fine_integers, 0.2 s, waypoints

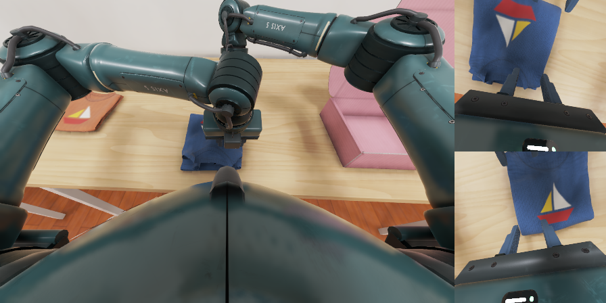R 486 -17 860, -32 1 -95, 0 100 1, 45. L 352 -9 853, 31 1 -95, 0 -100 -1, 44. Base. Head 0 55. Camera 102 0 1166, 57 0 -82, 0 -100 0
48620,-1671,86018,-29,-28210,-135,4455,35237,-915,85323,-30947,-38,-4961,4420,0,0,0,-5,9595

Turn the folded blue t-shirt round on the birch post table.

48613,-1609,85917,-47,-28225,-143,4455,35224,-957,85212,-30966,-127,-4971,4420,-3,4,0,-3,9593
